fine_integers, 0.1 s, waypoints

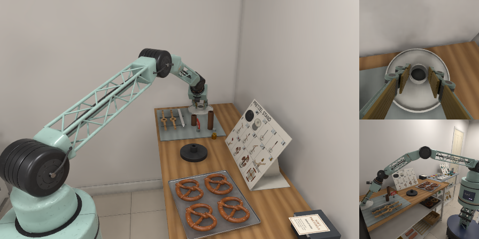R 1071 -711 44, 59 -22 -78, -35 -94 0, 50. Base. Camera -647 -336 862, 88 -11 -47, -14 -99 -2
107060,-71105,4418,28089,-4990,9943,4976,0,0,0

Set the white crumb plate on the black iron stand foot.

107060,-71147,4390,28094,-4980,9887,4005,8,6,-1
